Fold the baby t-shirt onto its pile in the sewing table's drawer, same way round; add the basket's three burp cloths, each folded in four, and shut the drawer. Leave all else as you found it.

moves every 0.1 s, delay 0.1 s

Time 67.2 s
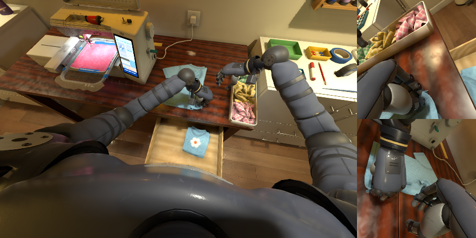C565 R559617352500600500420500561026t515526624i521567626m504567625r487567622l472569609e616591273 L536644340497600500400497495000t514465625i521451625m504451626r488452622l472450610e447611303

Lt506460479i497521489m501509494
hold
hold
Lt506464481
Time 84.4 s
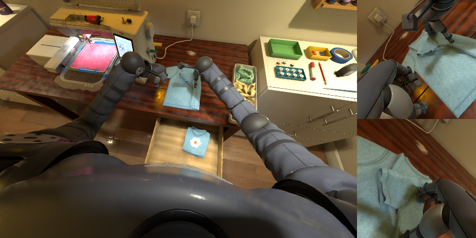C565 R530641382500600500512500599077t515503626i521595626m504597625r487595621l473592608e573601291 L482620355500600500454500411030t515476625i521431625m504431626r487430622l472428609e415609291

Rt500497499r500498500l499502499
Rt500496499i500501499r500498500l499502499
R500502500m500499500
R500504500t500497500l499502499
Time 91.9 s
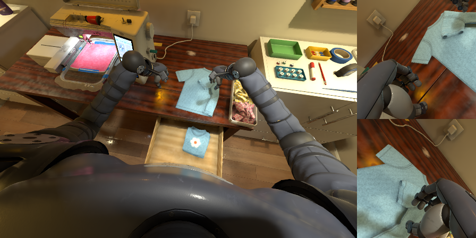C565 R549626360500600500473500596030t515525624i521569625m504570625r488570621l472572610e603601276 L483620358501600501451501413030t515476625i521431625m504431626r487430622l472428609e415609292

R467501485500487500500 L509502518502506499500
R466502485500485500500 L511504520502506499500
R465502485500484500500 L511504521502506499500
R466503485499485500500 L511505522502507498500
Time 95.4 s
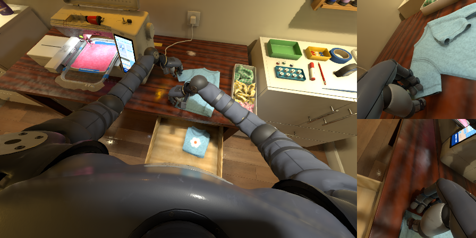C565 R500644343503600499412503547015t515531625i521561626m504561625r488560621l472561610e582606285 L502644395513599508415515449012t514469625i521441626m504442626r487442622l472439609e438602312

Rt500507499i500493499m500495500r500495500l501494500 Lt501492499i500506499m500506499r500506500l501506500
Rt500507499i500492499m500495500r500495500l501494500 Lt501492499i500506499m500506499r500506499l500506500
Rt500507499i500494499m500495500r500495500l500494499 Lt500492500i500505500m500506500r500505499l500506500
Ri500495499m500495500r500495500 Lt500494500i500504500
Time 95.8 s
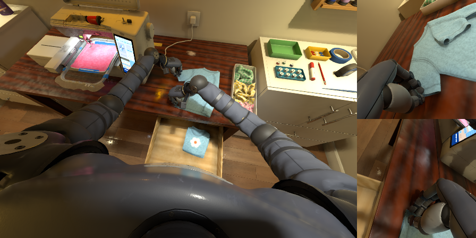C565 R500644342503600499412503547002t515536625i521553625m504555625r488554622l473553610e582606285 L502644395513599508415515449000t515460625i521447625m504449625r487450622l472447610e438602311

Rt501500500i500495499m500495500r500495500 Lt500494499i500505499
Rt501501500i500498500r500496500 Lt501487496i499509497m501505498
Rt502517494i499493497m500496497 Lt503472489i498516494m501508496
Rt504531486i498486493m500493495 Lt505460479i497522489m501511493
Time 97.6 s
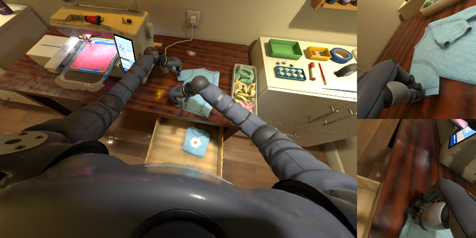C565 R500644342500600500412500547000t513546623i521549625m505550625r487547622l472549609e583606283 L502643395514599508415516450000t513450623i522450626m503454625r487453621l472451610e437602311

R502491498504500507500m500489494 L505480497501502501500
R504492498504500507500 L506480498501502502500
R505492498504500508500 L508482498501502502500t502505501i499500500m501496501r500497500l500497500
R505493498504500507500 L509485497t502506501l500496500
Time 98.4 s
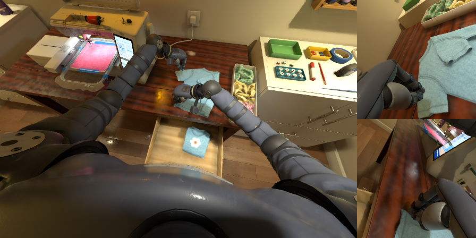C565 R502638341481598510414479546000t513547622i521549625m504550625r487549622l472550609e591609275 L507629393510599510412513454000t515455624i522447626m504452625r487450621l472447610e438598314

Rt502504497i499496498m500498499
Rt501498500i500499500m499500500 Li500503499m499498501
hold
Ri500499500 Lt500500499m499497501
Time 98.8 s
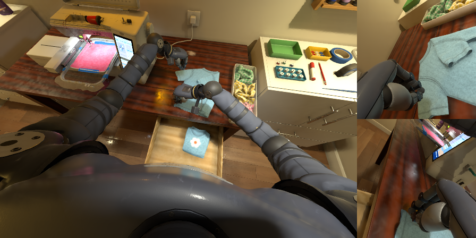C565 R503638341480597510414478546000t513544623i522550626m503550625r487551622l472553609e592609274 L508628393510599510412513454000t514454623i522447626m504452624r487450621l472447610e438598314

Rt501501499m501500500
hold
hold
R500501500500500499500t501500500i501500500m500501500r500501500l500501501 L499502501t500501500i500501500m499497501r500498501l500499500
R499501501499500497500t501493501i501508501m500507501r500508501l499507501 L498505502t500509501i501494501m499491502r500492501l499494500
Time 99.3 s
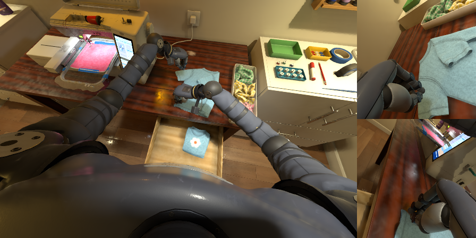C565 R503638341480597510414478546000t513543623i522550626m504550625r487551622l472553609e592609274 L508628393510599510412514454000t514455623i522448626m503450625r487450621l472447610e438598314

R498502502498499496500t500483502i500516502m499519503r500517501l499512501 L498508503499500501500t500519501i500484501m499484502r500483501l499484500
R498503502497499494500t500480501i500521501m500519501r500519500l500514500 L497511504498500501500t500522501i500479501m500481501r500481500l500486500
R498504502496499493500t500486500m500512499r500512499l501510500 L496513506497500501500t500515500i499486499m501487499r500488499l501487500
R497504503495498492500i499510498m501505498l501508499 L494515506497500501500r500494499l501492499
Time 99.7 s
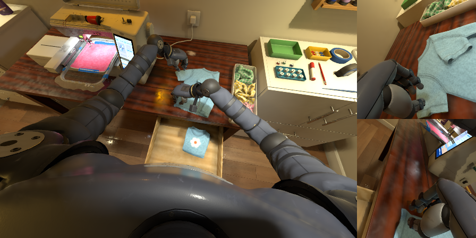C565 R502639342486599508412485545021t514528624i522563628m503567627r487566623l471565610e590608278 L507632394509599508412512454023t514472624i523434627m502434627r487434622l471434610e439598315

R497504503496498492500t501498500i499504498r500502500l501506499 L495514505498500501500t501502500i499499499m501498499
R498503502497499493500r500501500 L496512505499500501500l500498500
R499502502498499495500t501500501i499500499l500502500 L497508503499500501500
R499501501498499497500 L498505502t501499501i499501500m501501500
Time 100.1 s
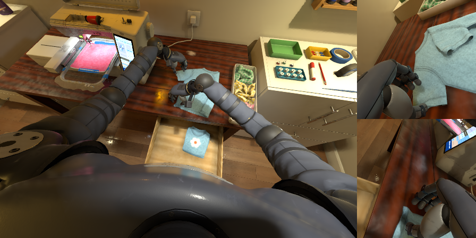C565 R502640342498600501410498544035t514522624i522572626m504571625r487572622l473573609e586605283 L505638396508600505412509453036t514479624i522428626m503428625r487428621l472426609e441597316

R499501500499500498500 L499503501
hold
L500500500
hold
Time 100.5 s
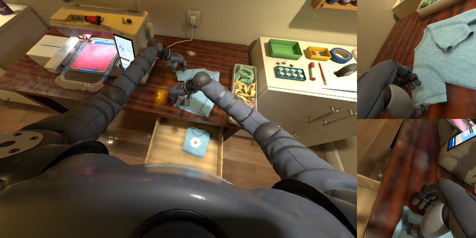C565 R502641343501600500410501543035t515522625i521572625m504572625r487572622l472574609e584604285 L504639397507600504412508453034t515478625i521429626m504429625r487428621l472426609e442596316

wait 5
R500501500 L500502500
R500503500 L500504500
R500505500 L500506500
R500506500 L500507500
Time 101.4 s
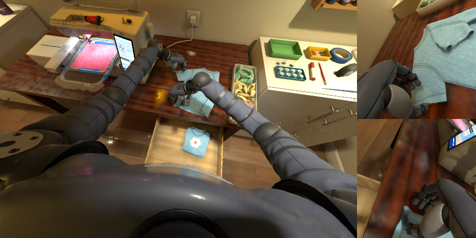C565 R502641343501600500410501544035t515522625i521572625m504572625r487572622l472574609e584604285 L504640397507600504412508453034t515478625i521429626m504429625r487428621l472426609e442597316

R500507500 L500508499
R500506500 L500508499
R500505500 L500506500
R500504500 L501504500
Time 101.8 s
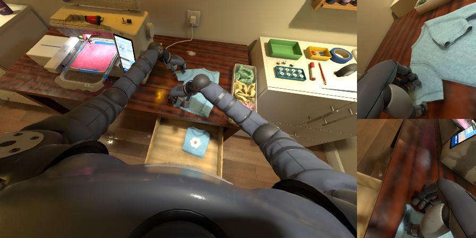C565 R502644343501600500410501544035t515522625i521572625m504572625r487572622l472574609e584605284 L504644397507600504412508453034t515478625i521429626m504429625r487428621l472426609e443597316

Rt500501500 L501503500
L500503500499500500500
hold
Rt501501499
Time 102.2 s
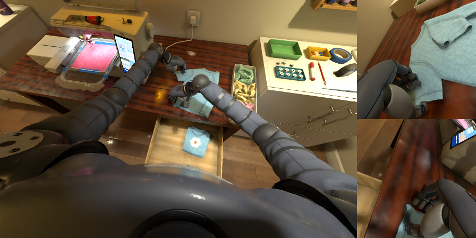C565 R501644343501600500410501543035t515522625i521572625m504572625r487572622l472574609e584605285 L504644397507600504412508453034t515478625i521429626m504429625r487428621l472426609e443597316

Rt501506500i500496500m500496500r500496500l500496500 Lt500495500i500506500m500504500r500504500l500504500
Ri500495500m500495500r500495500l500495500 Lt500494500i500507500m500505500l500505500
Rt500505500i500495500m500495500r500495500l500495500 Li500507500m500505500r500504500l500505500
Rt500506500i500495500m500495500r500495500l500495500 Lt500494500i500507500m500505500r500504500l500505500
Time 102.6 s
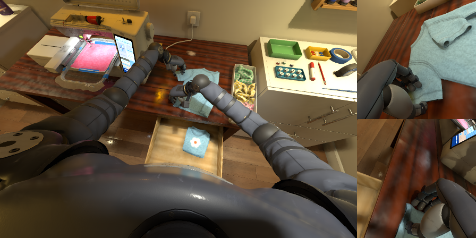C565 R501644343502600500410501543029t515524625i521568625m504568625r487568622l472570609e584605285 L504644397507600504412508453026t515475625i521434626m504433625r487432621l472430609e443597316

Rt500506500i500495500m500495500r500495500l500495500 Lt500494500i500507500m500505500r500504500l500506500
Rt500506500i500495500m500495500r500495500l500495500 Lt500494500i500507500m500505500r500504500l500506500
Rt500507499i500495500m500495500r500495500l500495500 Lt500493499i500507499m500505500r500504500l501506500
Rt501508499i500495500m500495500r500495500l500495500 Lt500493499i500507499m500505500r500504500l501506500
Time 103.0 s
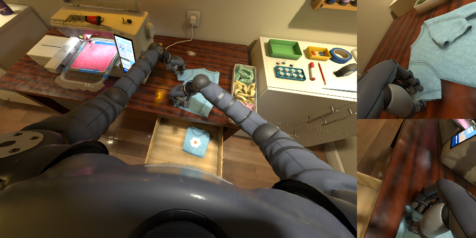C565 R501644343502600500410502543019t514527625i521562625m504562625r487562622l472564609e584605285 L504644397507600504412508453014t515470625i521443626m504439625r487436621l472437610e443597316

Ri500495500m500495500r500495500l500495500 Lt500493500i500507500m500505500r500504500l500506500
Rt501506500i500494500m500494500r500494500l500495500 Lt500495500m500505500r500505500l500506500
Rt500506500i500494500m500494500r500494500l500495500 Lt500495500i500505499m500505500r500505500l500506500
Rt500506500i500494500m500494500r500494500l500495500 Lt500493500i500505499m500506500r500505500l500506500
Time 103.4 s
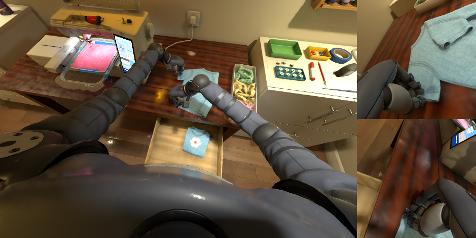C565 R501644343501600500410501543007t515533625i521555626m504555626r487555622l472558609e584605285 L504644397507600504412508453002t514464625i521449626m504445626r487442621l472445610e443597316

Rt500507499i500494499m500494499r500494500l500495500 Lt501492500m500506500r500505500l500505499
Rt501504499r500495500l500494500 Lt501490499m500506500r500505500
Rt502518494i499490496m500495497 Lt501492498i500502499m500502499r500507500
Rt504532487i498484493m501492496 Lt502480493i499508497m500506497
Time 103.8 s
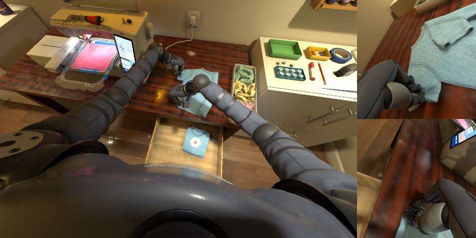C565 R501644343501600500410501543001t514534625i521551626m504551626r487548622l472551609e584605285 L504644397507600504412508453000t515461626i521453625m504450627r487448622l472451609e443597316

Rt506541479i498479490m501489494 Lt504464485i498515493m501511495
Lt506455477i497520489m502514493
hold
R501504500i496479490 Lt508462479m502512493
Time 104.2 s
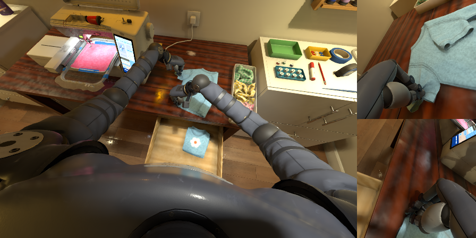C565 R501644343501600500410501543000t512538624i522550625m501551626r487547622l472549609e584605285 L504644397507600504412508453000t512453624i521454624m503452626r487453621l472451609e443597316

Rt508538480 Li497518490
Rm504488494
Rt508539479i497479489
Rm502487493 Li497519490
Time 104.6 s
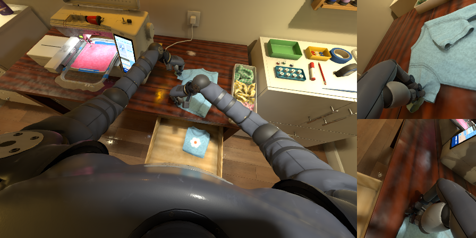C565 R501644343501600500410501543000t513538624i522549625m506552626r487547622l472549609e584605284 L504644397507600504412508453000t512450623i521454624m503452626r487453621l472451609e443597316

hold
hold
hold
L500502500
R501502500500500502500 L500499500500500501500
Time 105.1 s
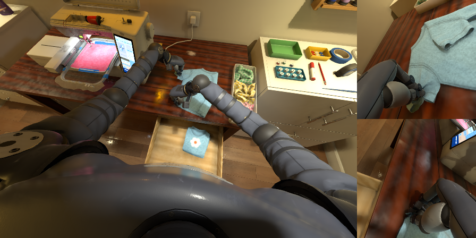C565 R501644343501600500410501543000t511538624i521550625m501550626r487547622l472549609e584605284 L504644397507600504412508453000t513450623i521453625m503452626r487453621l472451609e443597316

R502500500501500503500 L501495500
R502498500502500505500 L502489500500501501500
R502495499504500508500 L503484499501502501500
R503492498505500510500 L505481497501503502500
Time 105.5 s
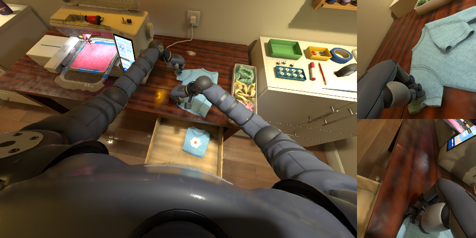C565 R502644343495600502410494543000t511539624i521550625m501550626r487547622l472549609e585606282 L505641397506600504411507454000t513450623i521453625m503452626r487453621l472451609e443597316

R503490498505500511500 L507479496501503502500
R505491498506500511500 L510479496501503502500
R507493497506500512500 L512480496501502502500t502507501i500497501m501498499r500496500l500496500
R508494497505500512500 L516481495501502502500
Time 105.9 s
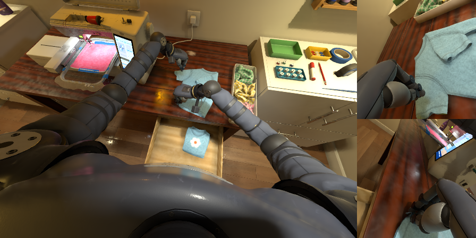C565 R503639342478597511413476542000t511539624i521550626m501550626r487547622l472549609e591609276 L508632395503600506409505458000t513450623i521453625m503452626r487453621l472451609e443594318

R508494497505500512500 L518484494501503503500
R508495496505500511500 L519486493501503503500t503500500i499501499m501501499
R509497496505500511500 L519488493501503502500t503494498i499504499m500502499
R509498496506500511500 L521491492501503502500t502497498i500502499m500501499
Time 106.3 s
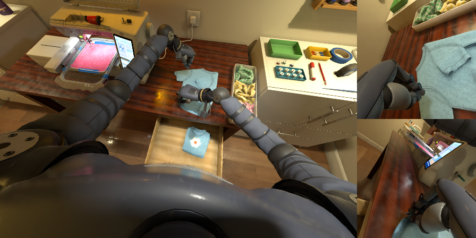C565 R506637341462591518418457539000t511539624i521550626m501551626r487547622l472549609e597611267 L516625393499600507408502462000t513452623i522451625m504449626r487449621l472447609e446592320

R509499496506500511500 L522493492501502502500t501503500i501499501m499500500
R508499496505500510500 L519495493502502502500t501505500i501498501
R507500497503500508500 L516497494501502502500t501503500
R505500498502500506500 L511499495m500499500
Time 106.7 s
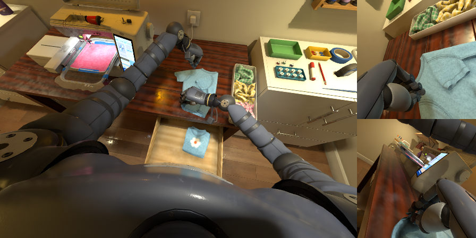C565 R509636340448582525427442535000t511539624i521550626m501551626r487547622l472549609e600613259 L525622390496599509406500465000t512453622i522451625m503450626r487449621l472447609e452590321

R504500499502500504500 L508500497501501501500
R502501499 L504500499t500502500i501499500
Lm500499501
hold
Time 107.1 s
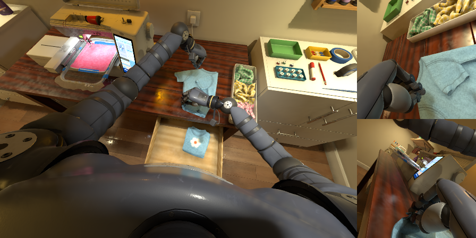C565 R510636339444578527429438534000t511540624i521550626m501551626r487547622l472549609e600614256 L528622389495599510406499466000t513453621i523451625m503450625r487449621l472447609e454590321

hold
L498500500500498499500i501498501
L496500500499495499500t500509502i501494502m499493501r500494501l499494501
L494500501499493499500t499522503i501482503m499481502r500483501l499485502
L492501502500491499500t500528502i500479501m499477502r500478501l500478501
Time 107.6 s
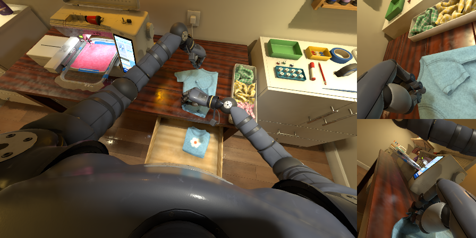C565 R510636339444578527429438534000t511540624i521550626m501551626r487547622l472549609e600614256 L527622389496599510407499463000t513456622i524447627m502447626r487448622l472446609e454590321

L490502502500488498500t501522500i499480499m501486499r501485499l501482499
L489502502499485498500t501511500i499486499m502490498r501491499l501489499
L488503502499485498500i498493498m502495498r500495499
L489504502499485498500t501501500m501497499
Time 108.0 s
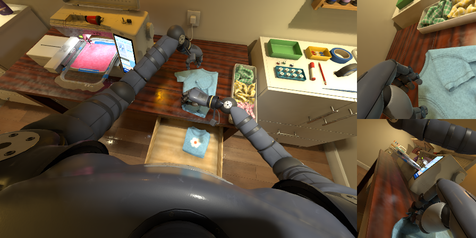C565 R510636339444578527429438534000t511540624i521550626m501551626r487547622l472549609e601614256 L523623390497600508415501447043t513483623i524424627m503426627r488427622l472423609e450593319

L489504502499485498500t501500500i499501498
L489504502500485498500t501499500i499501499
L489505502500485498500t501499501m500501500
L490505502499485498500
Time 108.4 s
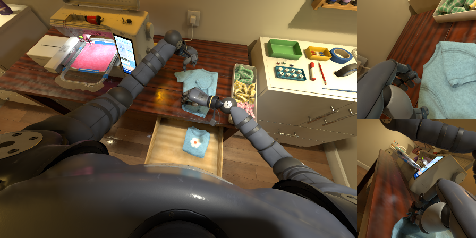C565 R510636339444578527429438534000t511540624i521550626m501551626r487547622l472549609e600614256 L518624390498600507430504429046t514484624i522423625m504423626r487423621l472421610e447597316

L490505502499485498500
L491506502499485498500
L491506503499485499500
L491507502499485499500
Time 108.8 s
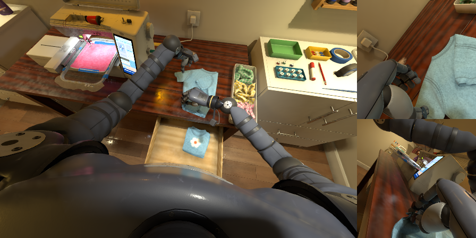C565 R510636339444578527429438534000t511540624i521550626m501551626r487547622l472549609e601614256 L513627391501600505449505414044t515483625i521424625m504424626r487423621l472421610e447601313

L491508502500485500500
L492509502500485500500
L493511502499485500500
L492512502499485500500
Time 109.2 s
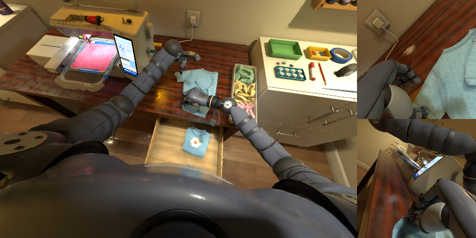C565 R510636339444578527429438534000t511540624i521550626m501551626r487547622l472549609e601614256 L510630392501600504470504405044t515483625i521424625m504424626r487423621l472421610e448603311

L492512503499485500500e505502498
L493513503499485500500e506501499
L494512502499487500500
L495511501499490500500
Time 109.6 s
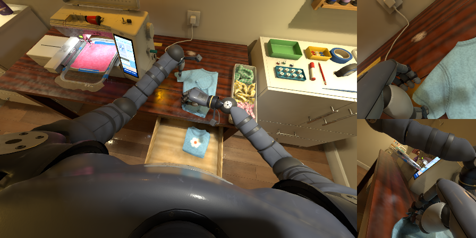C565 R510636339444578527429438534000t511540624i521550626m501551626r487547622l472549609e601614256 L506636394500600502494502400044t515483625i521424625m504424626r487423621l472421610e451605309

L496508501500492500500
L498505501500494500500
L499502501
hold
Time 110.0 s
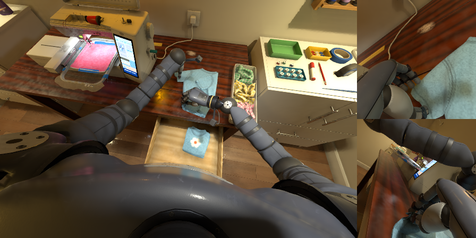C565 R510636339444578527429438534000t511540624i521550626m501551626r487547622l472549609e601614256 L504640394500600501507501400044t515483625i521424625m504424626r487423621l472421610e453605309

L500500500
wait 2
L500502500
L500505500
L500508499
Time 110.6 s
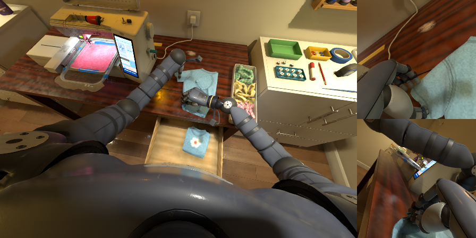C565 R510636339444578527429438534000t511540624i521550626m501551626r487547622l472549609e601614256 L504641394500600502507501400044t515483625i521424625m504424626r487423621l472421610e453605309

L500510500
L500509500
L500506500
hold
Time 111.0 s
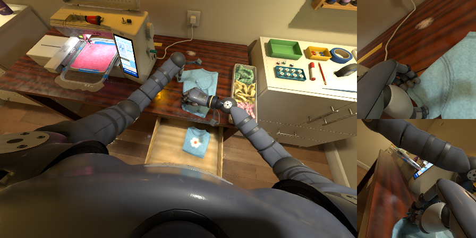C565 R510636339444578527429438534000t511540624i521550626m501551626r487547622l472549609e600614256 L504644394500600502507502400044t515483625i521424625m504424626r487423621l472421610e453606308

hold
Lm501500500
hold
Lt501495500i500504500m500505500r500504500l501503500
Li500505500r500505500
Lt500494500m500505500r500505500l500503500
Lt500495500i500505500m500506500r500505500l500503500
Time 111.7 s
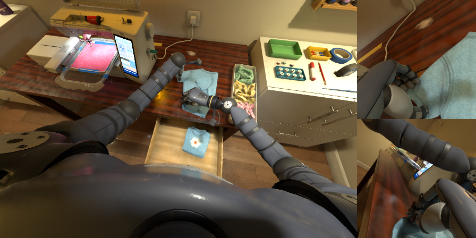C565 R510636339444578527429438534000t511540624i521550626m501551626r487547622l472549609e600614256 L504644394500600502507502400039t515481625i521427625m504428626r487426621l473424610e453606308

Lt500495500i500505500r500505500l500503500
Lt500495500i500505500m500506500r500505500l500504500
Lt500494500i500505500m500506500r500505500l500504500
Lt500494500i500505500m500506500r500505500l500504500
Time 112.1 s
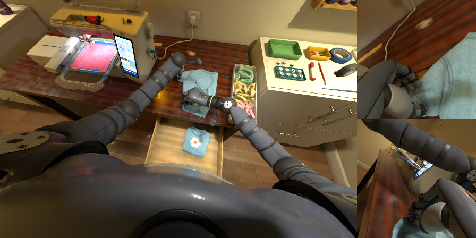C565 R510636339444578527429438534000t511540624i521550626m501551626r487547622l472549609e600614256 L504644394500600502507502400028t515476625i521433625m504434626r487433621l472427610e453606308

Lt500494500i500505500m500506500r500505500l500505500
Lt500494500i500505500m500506500r500505500l500505500
Lt500493500i500505500m500506500r500505500l500506500
Lt501493500i500505500m500506500r500505500l500506500
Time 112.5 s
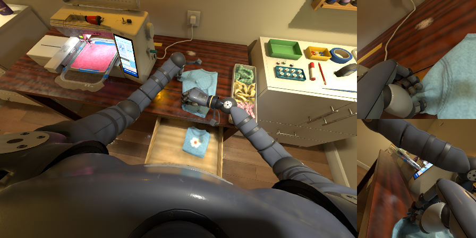C565 R510636339444578527429438534000t511540624i521550626m501551626r487547622l472549609e600614256 L504644394500600502507502400015t514470625i521439625m504442626r487439621l472433610e453606308

Lt501493499i500505500m500506500r500505500l500506500
Lt500493499i500506500m500506500r500505500l500506500
Lt500493500i500506500m500506500r500505500l500506500
Lt500493499i500506499r500505500l500506499
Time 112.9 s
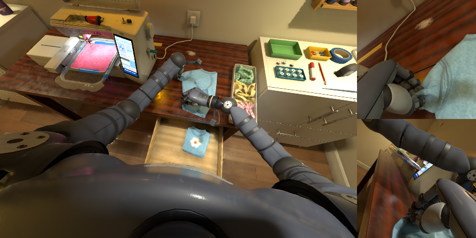C565 R510636339444578527429438534000t511540624i521550626m501551626r487547622l472549609e600614256 L505644394500600502507502400002t515464625i522445626m504449626r487445622l472441610e453606308

L499503499t500497499i499507498m500502499r500505500l501506499
Lt501487496m501505498r500505500l501506500
Lt503472489i498513494m501509495
Lt505460481i498520491m501512494
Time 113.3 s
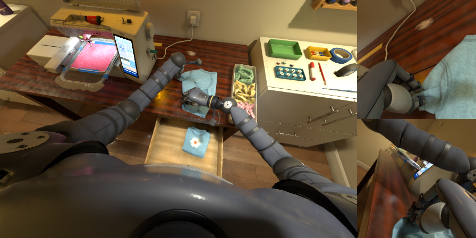C565 R510636339444578527429438534000t511540624i521550626m501551626r487547622l472549609e600614256 L505644394500600502507502400001t514465626i521448626m504450627r487452622l472449609e453606308

Lt506457477i498522489m501513492
Lt506458478
Lm503513493
hold
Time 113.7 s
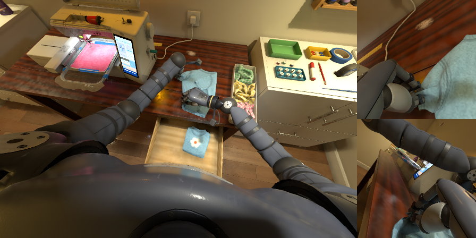C565 R510636339444578527429438534000t511540624i521550626m501551626r487547622l472549609e600614256 L504644394500600502507502400000t515462625i521447626m504450626r487453622l473451609e453606308

hold
hold
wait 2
L500499500500500501500
L500495499500501502500
